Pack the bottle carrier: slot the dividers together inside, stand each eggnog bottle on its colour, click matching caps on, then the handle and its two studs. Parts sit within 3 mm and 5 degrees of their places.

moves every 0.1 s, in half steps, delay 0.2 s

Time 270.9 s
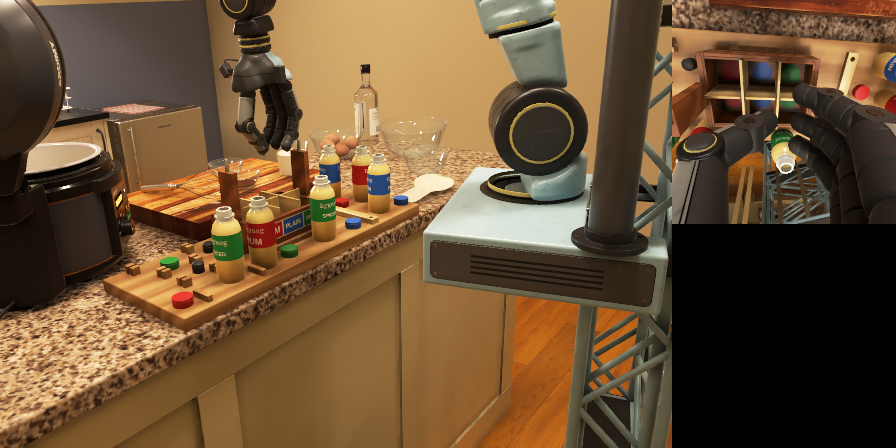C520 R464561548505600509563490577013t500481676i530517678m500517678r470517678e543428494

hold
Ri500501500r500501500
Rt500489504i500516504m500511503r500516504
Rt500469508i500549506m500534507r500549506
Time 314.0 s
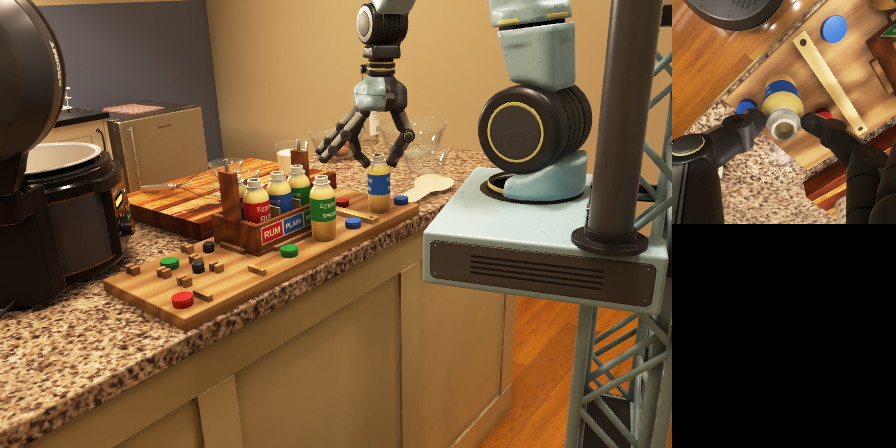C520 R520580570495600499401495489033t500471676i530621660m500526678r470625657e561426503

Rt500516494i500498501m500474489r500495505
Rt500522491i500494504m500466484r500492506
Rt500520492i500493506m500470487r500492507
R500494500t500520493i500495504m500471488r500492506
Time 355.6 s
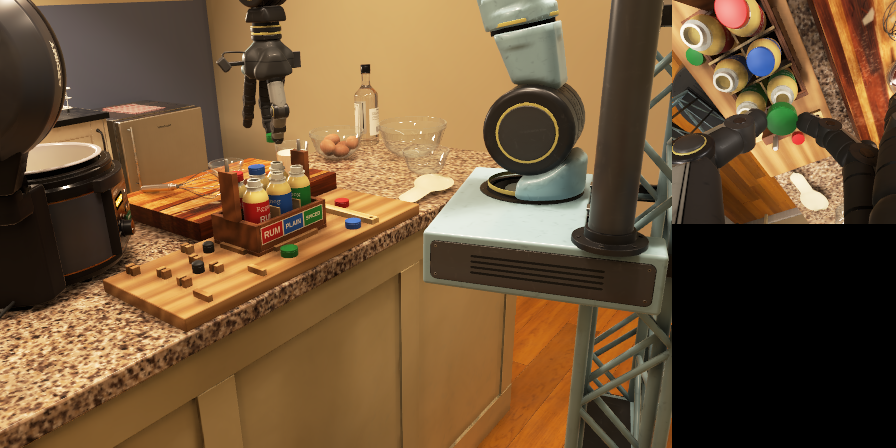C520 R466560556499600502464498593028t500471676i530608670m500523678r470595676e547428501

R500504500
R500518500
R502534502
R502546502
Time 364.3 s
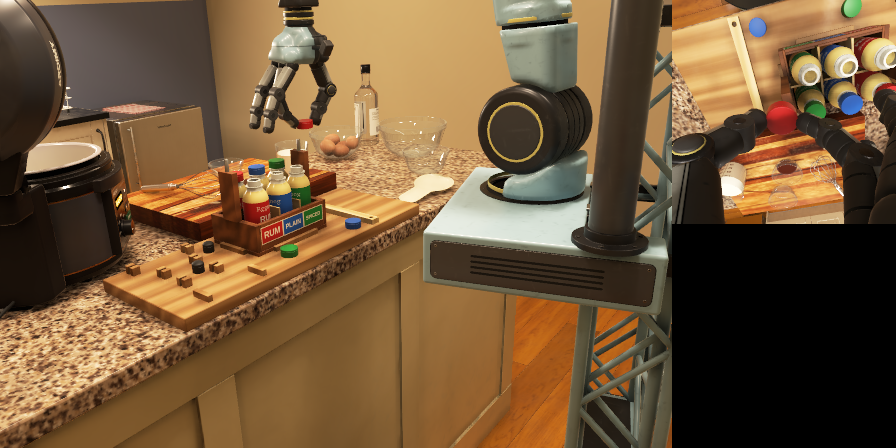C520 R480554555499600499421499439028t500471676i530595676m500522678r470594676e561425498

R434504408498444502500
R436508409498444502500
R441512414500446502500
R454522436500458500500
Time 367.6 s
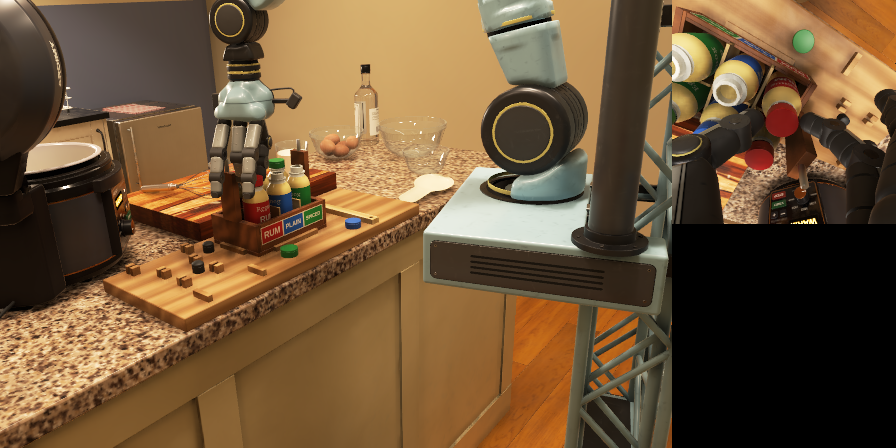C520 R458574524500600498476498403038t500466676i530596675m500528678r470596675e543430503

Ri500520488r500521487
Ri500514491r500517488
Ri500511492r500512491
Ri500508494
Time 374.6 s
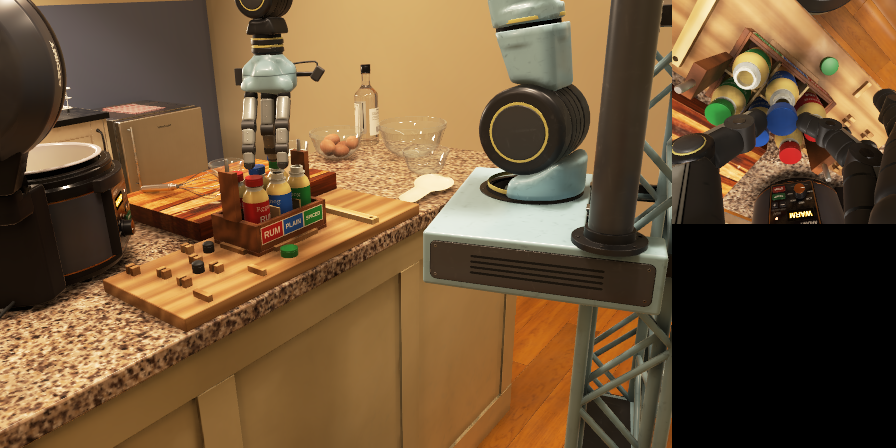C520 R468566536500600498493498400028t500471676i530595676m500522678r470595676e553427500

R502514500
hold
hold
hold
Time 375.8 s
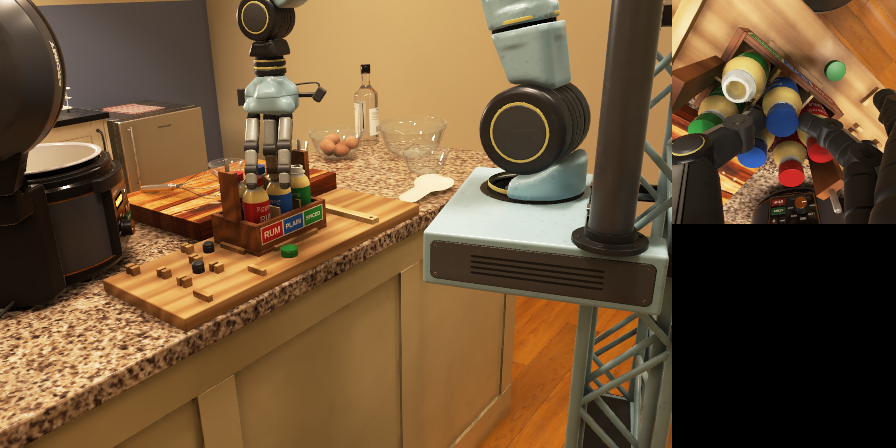C520 R468574536499600498493498400031t500470676i530595676m500524679r470595676e548428503

Rt500495500m500504499
hold
Rt500498500i500512494m500504500r500512494
Rt500501500i500520489r500520489
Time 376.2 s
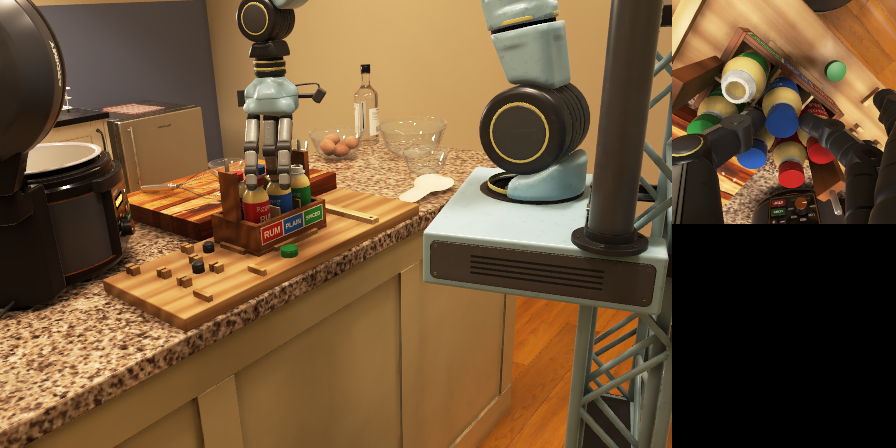C520 R468574536499600498493498400036t500467676i530595676m500526678r470595676e548428504

Ri500520488r500520488
Ri500516489m500501500r500516489
Ri500511491r500511491
Ri500508494r500508494
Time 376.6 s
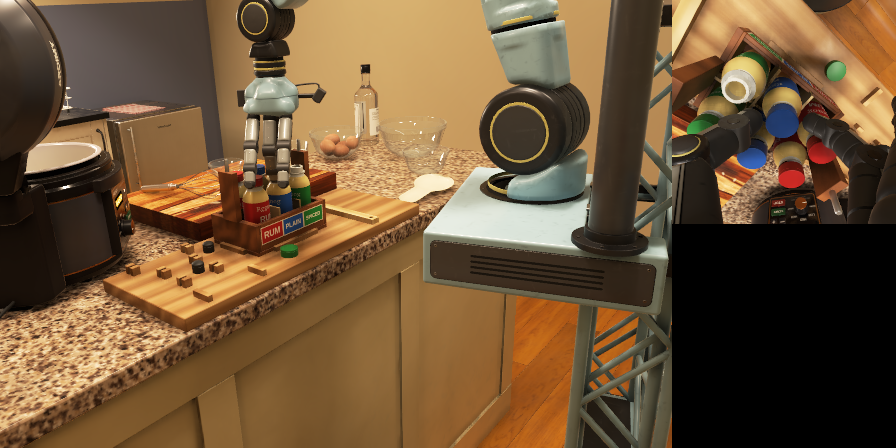C520 R468574536499600498493498400041t500466676i530612667m500530678r470612667e548428504

R500496500t500501500i500505496m500499500r500505496
R500480500500508500500i500502498m500498500
R500458498500518500500t500506499i500497502m500491498r500497502
R504436488500534500500t500500501i500500499m500500501r500500499
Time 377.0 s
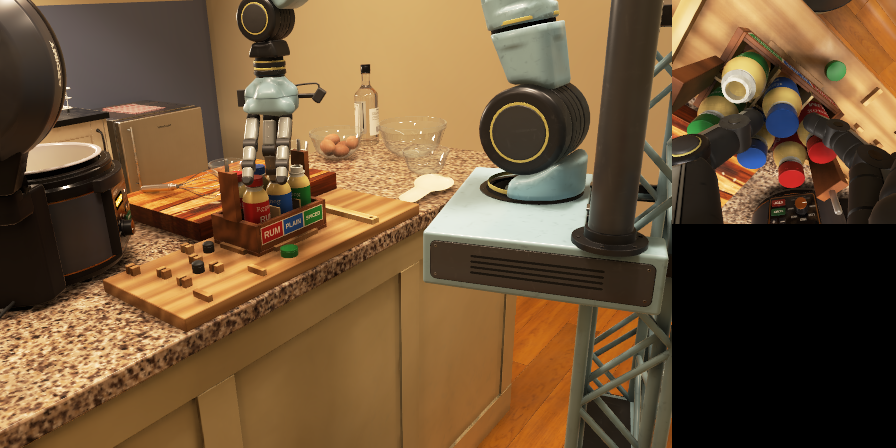C520 R468574536499600498493498400040t500467676i530624658m500530678r470624658e548428503

R506430475500548502500t500505499i500502498m500493499r500499501
R510464453500556502500t500499500i500508493m500504501r500503498
R515512433500558502500i500508493
R515554432500560500500i500505496
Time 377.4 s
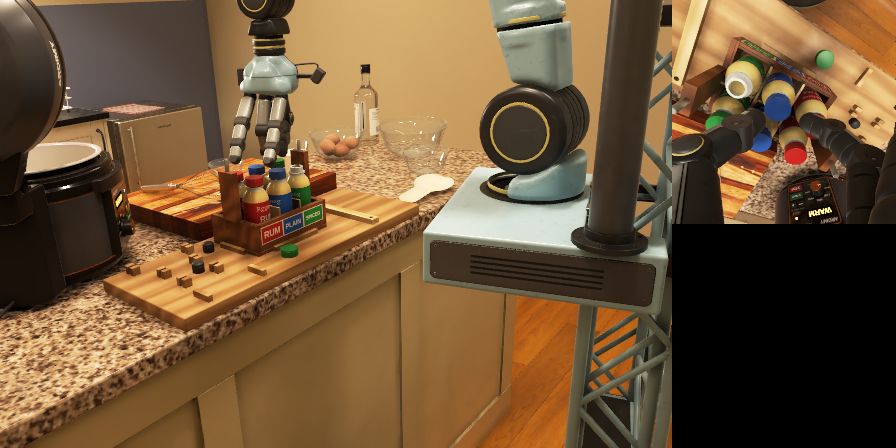C520 R469563533498600499471498404034t500469676i530619662m500526678r470623658e556426497

R514570437502560500500
R513580447502558502500
R509584457502558502500
R507586467500558502500
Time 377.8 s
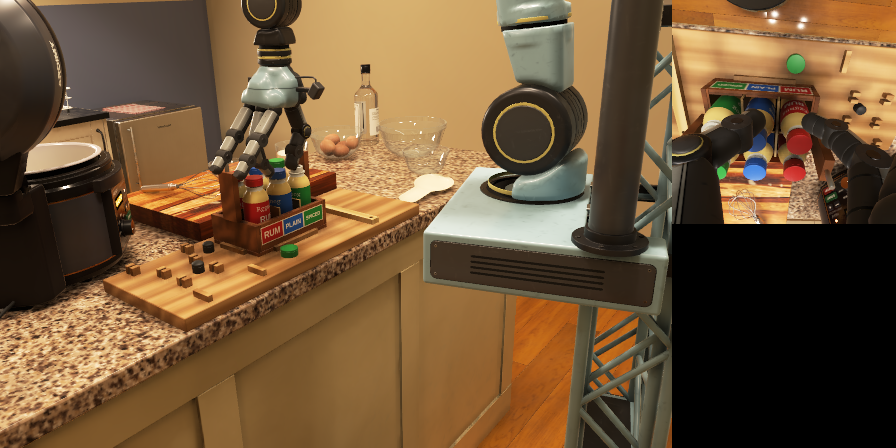C520 R472570520497600501434499425037t500469675i530625657m500529678r470624658e557426494

R506586477502554502500
R504574488502542502500
R501556494500528502500
R500530500500514500500
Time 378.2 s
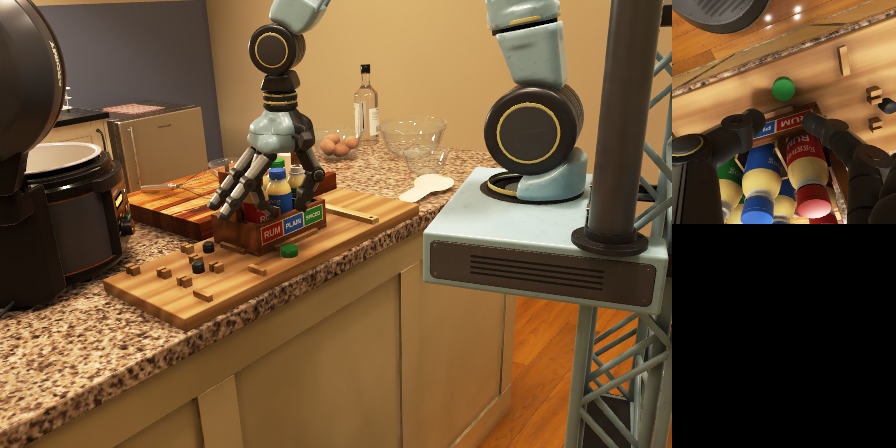C520 R473588513497600504410499457037t500469675i530624657m500529678r470624658e545428497

R502510500
hold
hold
hold
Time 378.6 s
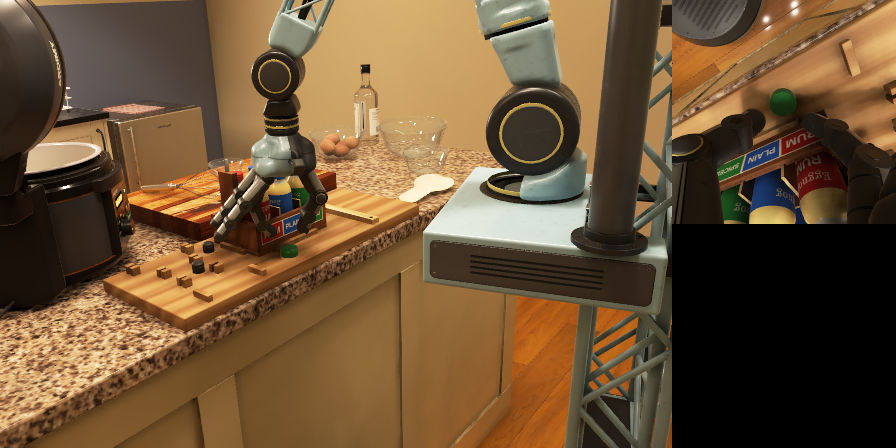C520 R473596512497600505405499469037t500469675i530624657m500529678r470624658e538430498

hold
R498518500
R496536501
R496548501
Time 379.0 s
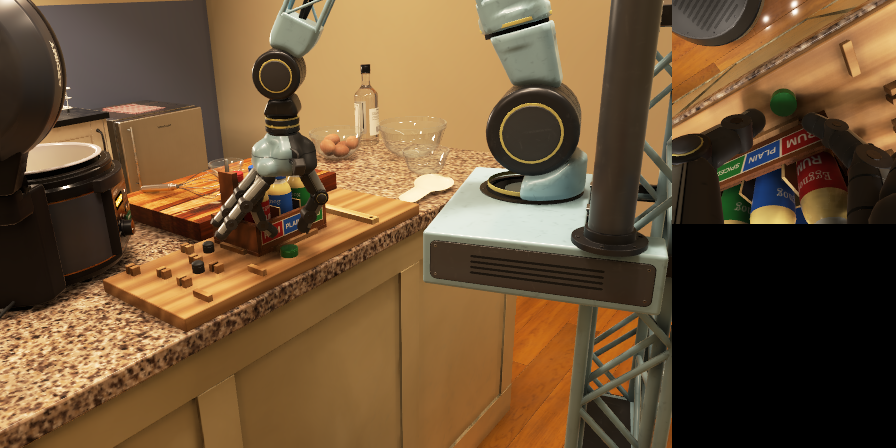C520 R473595512497600505405498469037t500469675i530624657m500529678r470624658e538430498

R500544500
R502528498
hold
hold
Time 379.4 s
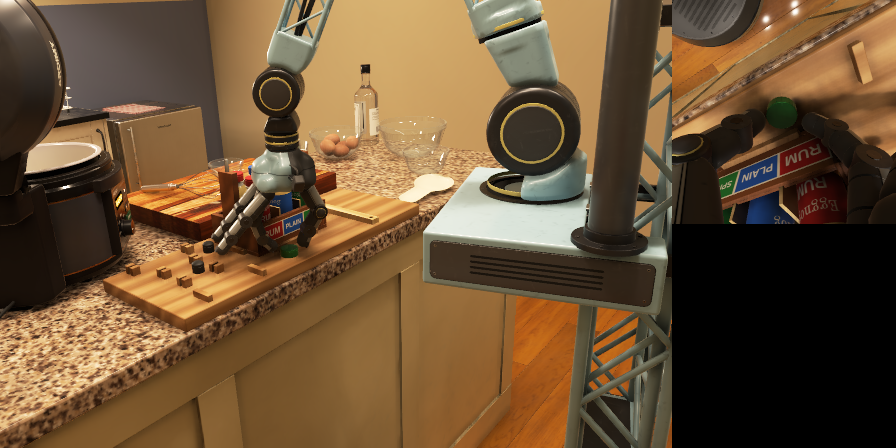C520 R473604513497600504405499469037t500469675i530625657m500529678r470624658e530434501

Rm500499500
R500502502t500504500m500496500
hold
Rm500496500
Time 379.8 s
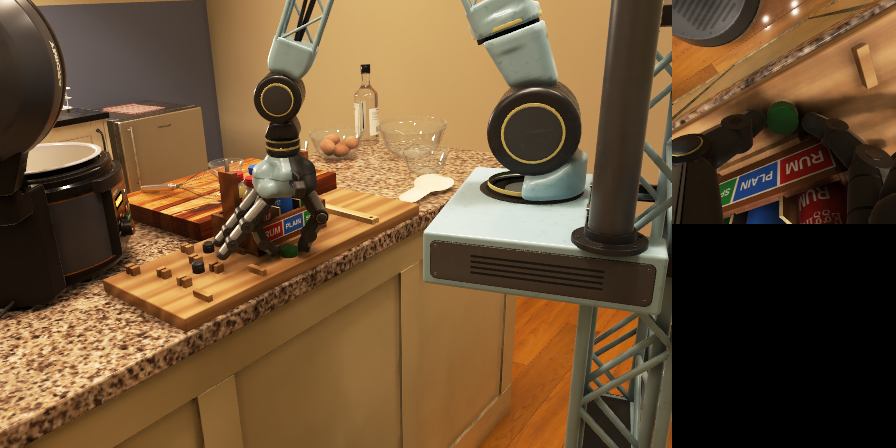C520 R473605512497600505405499469037t500469675i530625657m500529678r470624658e529434501

R500502500t500504500m500497500
Rt500502500m500497499
Rt500507498i500497503m500489496r500498502
Rt500512496i500493506m500481493r500494505
Rt500514496i500493506m500480493r500490508
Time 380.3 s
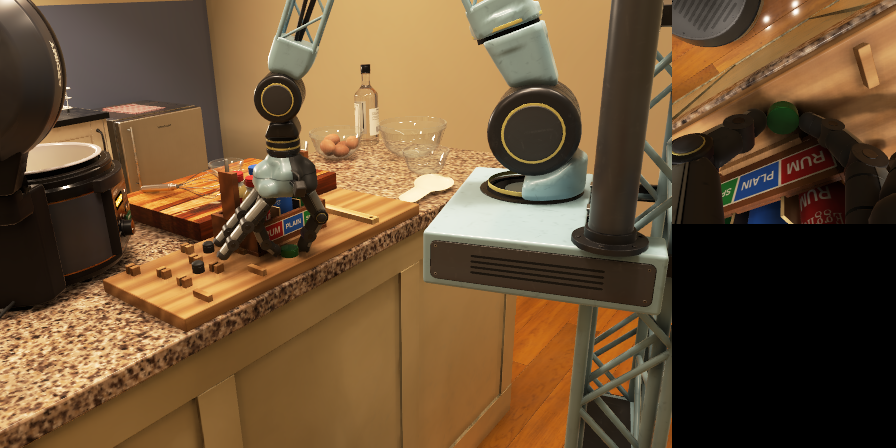C520 R473605513497600505405499469032t500470676i530625657m500525678r470624658e529434501

Rt500515495i500492506r500491507
R498498500i500492506r500492506
R498478500i500492506r500492505
R500450500i500492505r500492505
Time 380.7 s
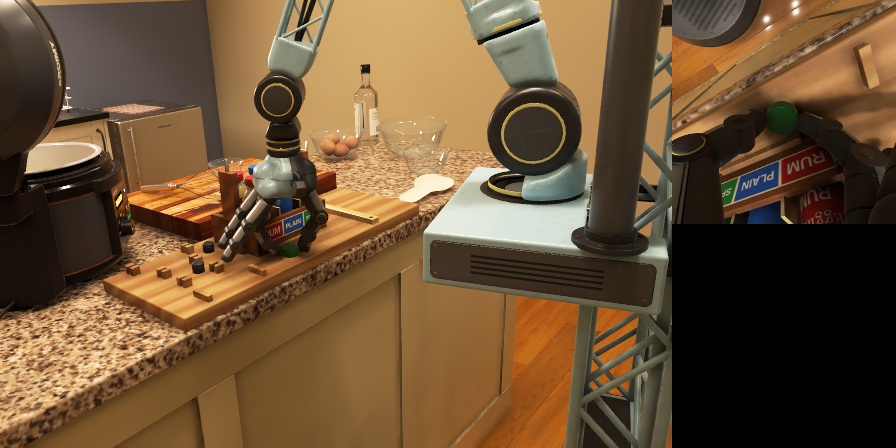C520 R473605513497600505405499469028t500471675i530617663m500522677r470615665e529434501

R502418500i500492505m500481493r500492505
R500398500t500514496i500493504r500492505
R498386500i500493504r500493504
R498384500
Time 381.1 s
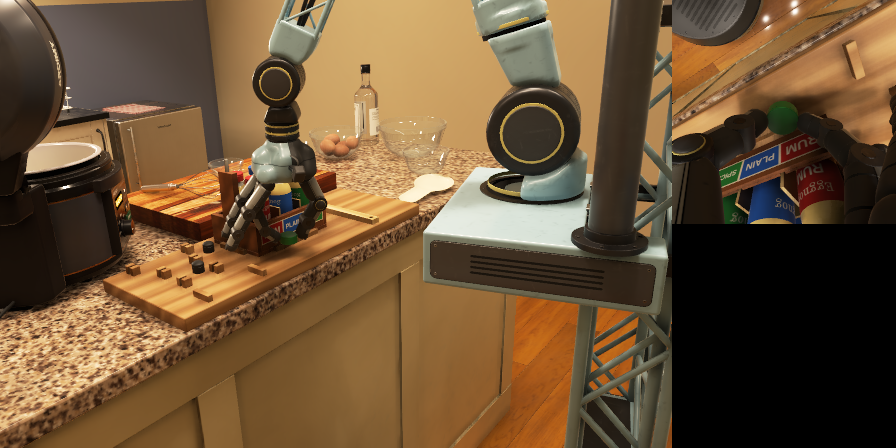C520 R473596513497600505405498469028t500472675i530607670m500523677r470606671e538430498

R500388500500504500500i500495502
R500396502498510500500i500496502r500498501
R500418502498530498500
R498440502498552498500i500496502r500498501
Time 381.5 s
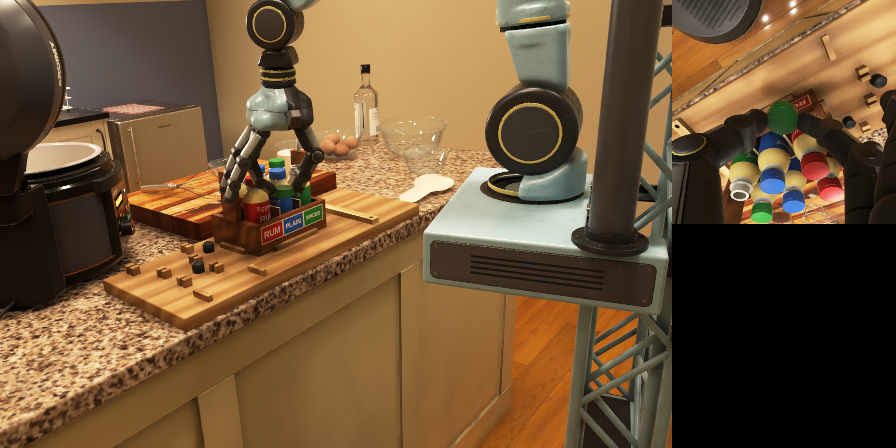C520 R473573513496600505405498470028t500472675i530600674m500523677r470600674e558425491

R497456504500564498500
R499458506500564500500
R500456510500564500500
R500458512500564500500
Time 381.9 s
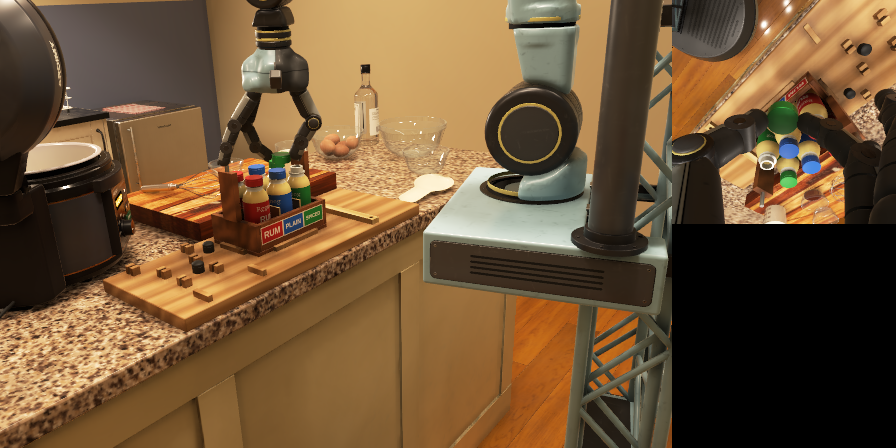C520 R473559513498600505400498500028t500472675i530596676m500523677r470598675e567424487

R499460516500564498500
R503460519498562498500
R502462523498562500500
R504464527500564500500
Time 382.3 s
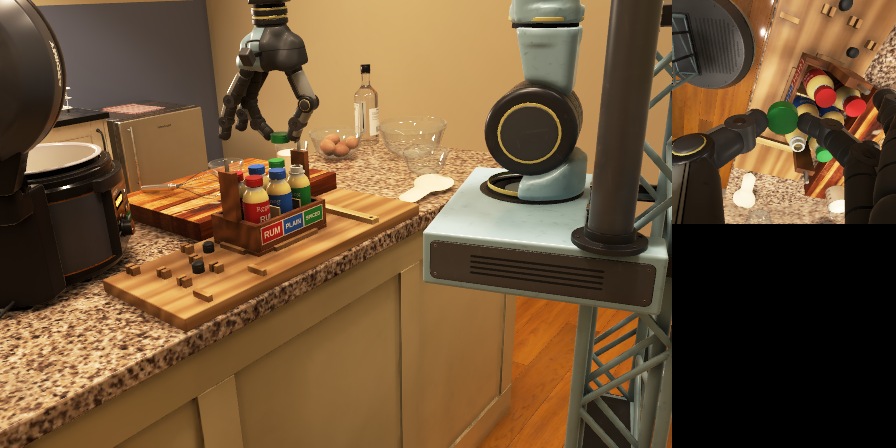C520 R473550515501600506411498545028t500472675i530595676m500523677r470598675e570424486

R503468531500564500500
R503472533500564498500
R504476537500562498500
R504480539500562500500
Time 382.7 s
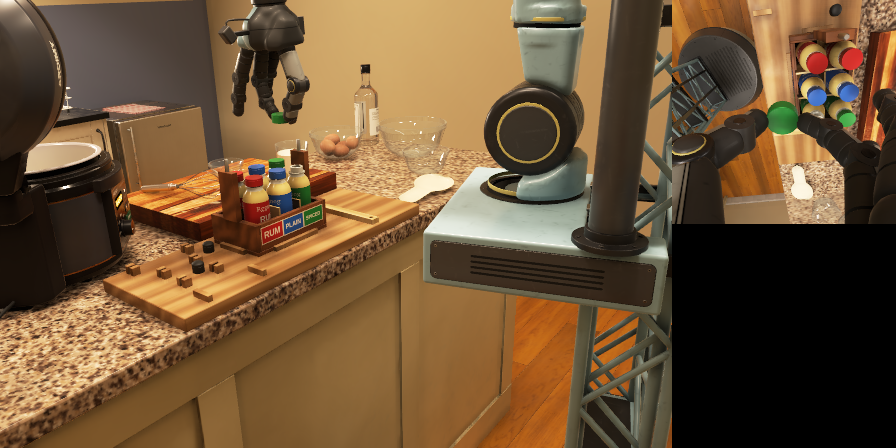C520 R474543521503600505440498580028t500472675i530595676m500523677r470598675e571424486

R504482541500562500500
R505486543500564500500
R505490545500564500500
R505494543500564500500
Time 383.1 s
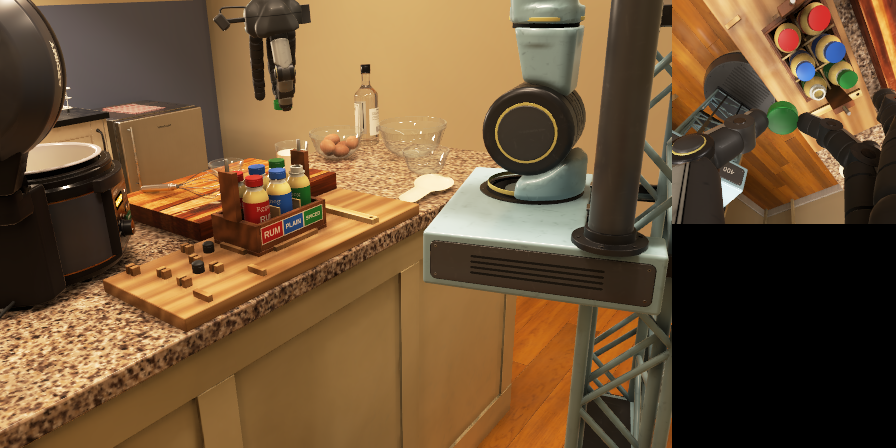C520 R475538528505600503481498598028t500472675i530595676m500523677r470598675e570424487

R507502544500562498500
R505510543500562498500
R504520539500564500500
R505526533500564500500
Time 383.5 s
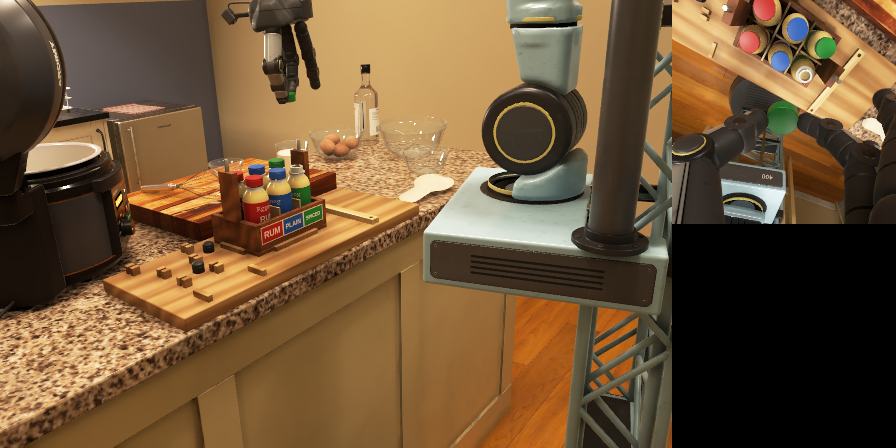C520 R476537537506600500526498596028t500472675i530595676m500523677r470598675e567424489

R506534525500562500500
R503540521502562500500
R502542514502562500500
R500542510500564500500
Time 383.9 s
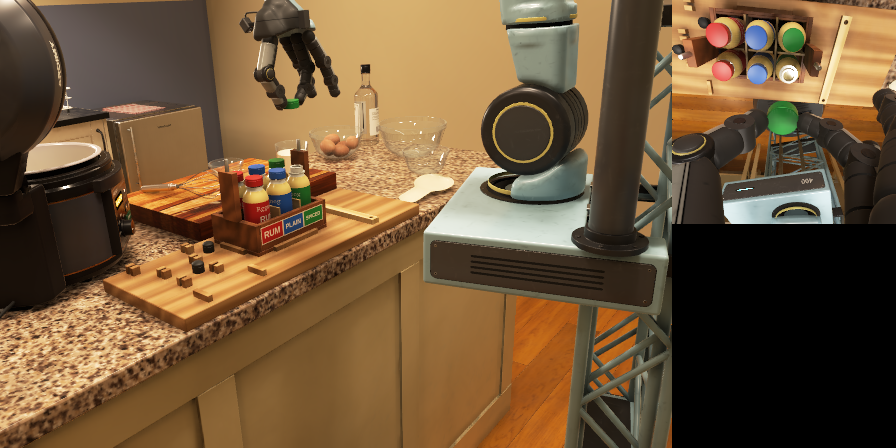C520 R477542544505600497566498575028t500472675i530595676m500523677r470598675e563425493

R501544506500564500500
R501544504500560500500
R502546500500540500500
R500546500500520500500
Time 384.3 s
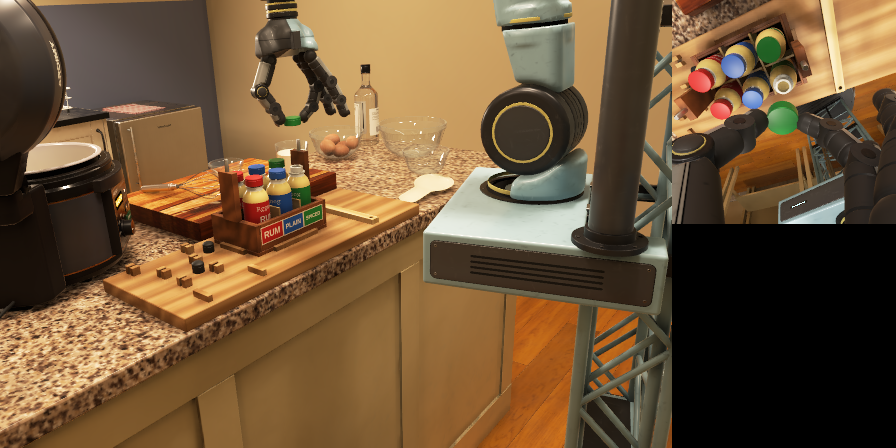C520 R477551547504600495592498538028t500472675i530595676m500523677r470598675e559425496

R500532500
hold
hold
hold
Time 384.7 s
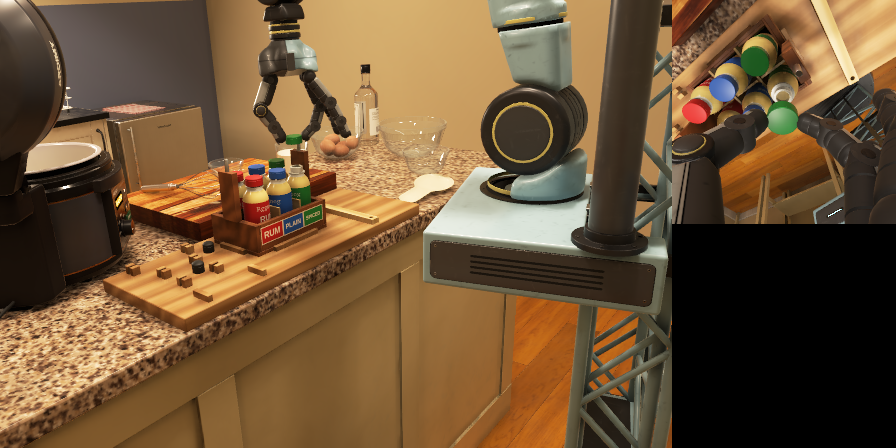C520 R477560547503600495598498519028t500472675i530595676m500523677r470598675e555426499

R500518500
R502536500
R502548500
R500548500
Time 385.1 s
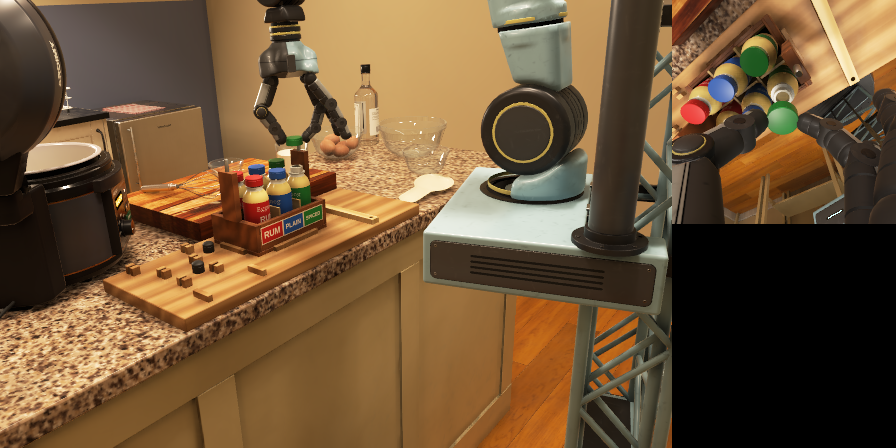C520 R477561547503600495598498520028t500472675i530595676m500523677r470598675e555426499

R500542498
R500530500
R500514500
hold
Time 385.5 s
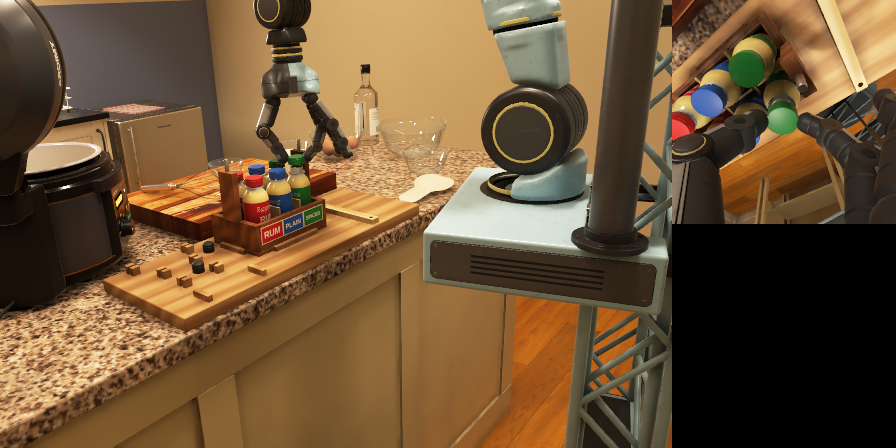C520 R477570547503600495598498520028t500472675i530595676m500523677r470598675e550428502

hold
hold
R502508500
R500514500t500511497m500486496r500499500
Rt500504499m500495499
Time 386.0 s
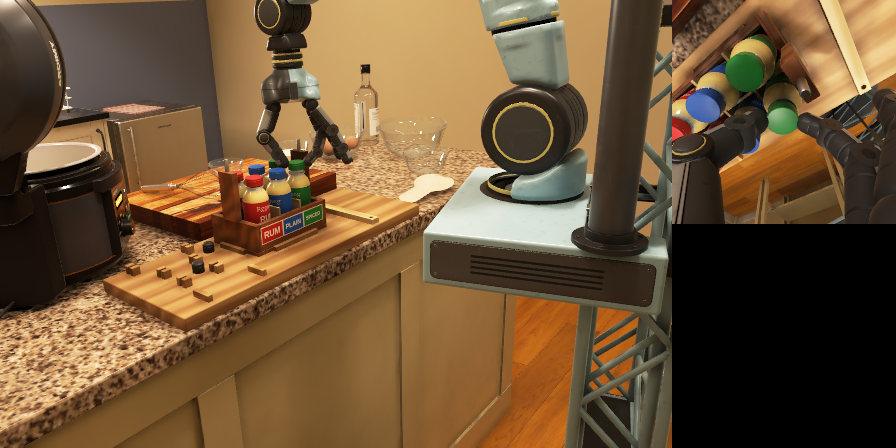C520 R477572547503600495598498520028t500472675i530595676m500523677r470598675e549428503

Rt500499500m500500501r500501500
Rm500500499r500501500
Rt500499500m500500499
Rt500499500m500500499
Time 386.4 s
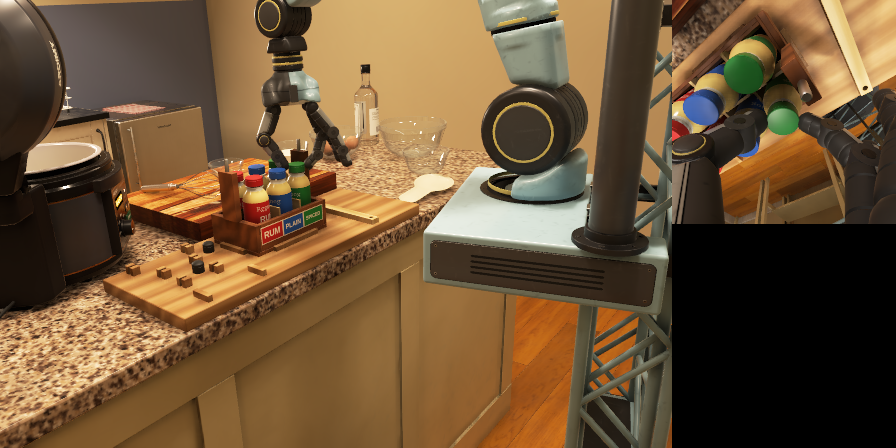C520 R477574547503600495598498520030t500471675i530595676m500524678r470597675e548428503

Rt500496500m500502500
Rt500496500m500503500
hold
Rt500499500i500512493m500503500r500511494
Ri500517491m500503501r500518488
